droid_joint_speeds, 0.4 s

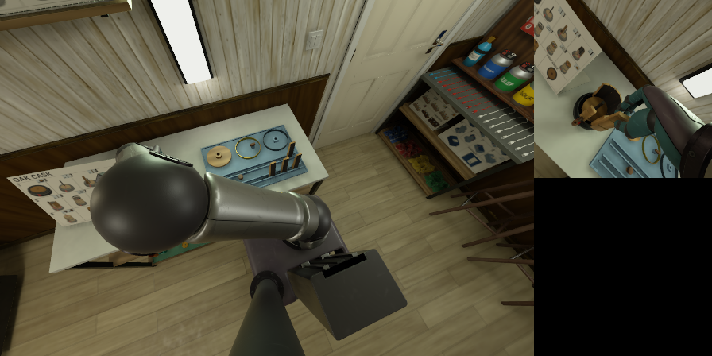R joints -82 39 -40 98 7 20 33, 439 407 327, -2 0 -100, 96 28 -2, 7, tips 16 35 125, 25 56 126, 6 58 125, -10 43 56, -22 42 51. Torso joints 875. Base. Camera -1 135 918, 41 -15 -90, -35 -94 0

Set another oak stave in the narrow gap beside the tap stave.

[-0.22, 0.52, -0.11, 0.21, 0.15, -0.72, 0.31, 1.00, 0.000, 0.000, 0.000, 0.000, 0.000, 0.000, 0.000, 0.000, 0.000, 0.000, 0.000, 0.000, 0.000, 0.000, 0.000, 0.000, 0.000, 0.000, 0.000]
